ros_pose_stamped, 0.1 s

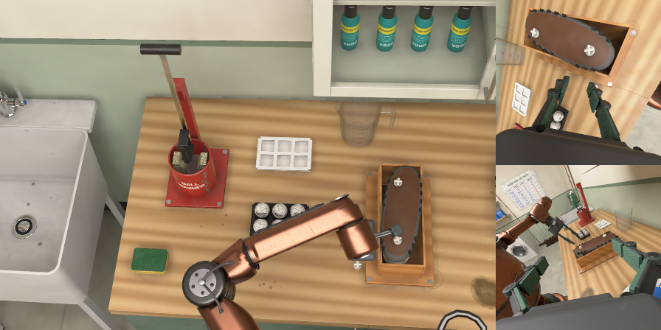R 582 -264 332, 15 94 -30, 97 -21 -15, 138. L 581 114 143, 41 -12 -90, -91 -6 -40, 45. Camera -155 210 1872, 47 11 -87, 8 -99 -9
right_pose: {position: {x: 0.5820, y: -0.2635, z: 0.3316}, orientation: {x: -0.652, y: -0.472, z: -0.421, w: 0.418}}
right_gripper: {position: 0.1380}
left_pose: {position: {x: 0.5809, y: 0.1139, z: 0.1432}, orientation: {x: -0.703, y: 0.677, z: -0.194, w: 0.100}}
left_gripper: {position: 0.0445}

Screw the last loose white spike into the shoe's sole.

right_pose: {position: {x: 0.5819, y: -0.2632, z: 0.3317}, orientation: {x: -0.652, y: -0.472, z: -0.421, w: 0.418}}
left_pose: {position: {x: 0.5774, y: 0.1330, z: 0.1129}, orientation: {x: -0.755, y: 0.606, z: -0.226, w: 0.105}}
